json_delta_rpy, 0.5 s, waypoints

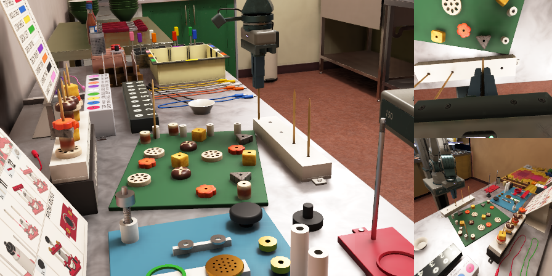R 484 -78 154, 0 0 -100, 12 -99 0, 4. Base. Camera 690 975 422, -7 -93 -35, -99 10 -5

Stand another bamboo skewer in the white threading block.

{"arm": {"position": {"x": -42.4, "y": 17.0, "z": 0.7}, "rotation": {"roll": 0.4, "pitch": 0.3, "yaw": -0.6}, "grip": 0.00}, "base": {"forward": -0.3, "left": 0.0, "turn_left": 0.0}}
